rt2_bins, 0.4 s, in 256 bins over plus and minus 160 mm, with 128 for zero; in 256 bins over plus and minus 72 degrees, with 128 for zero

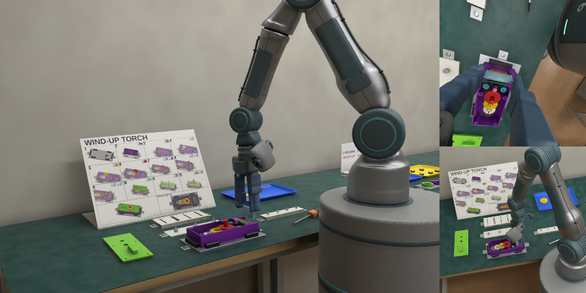R 314 170 886, -13 2 -99, -98 13 13, 52. Base. Camera -553 1026 1245, 76 -64 -15, -65 -76 -2

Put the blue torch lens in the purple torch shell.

0 129 128 122 126 128 128 120 128 128 128
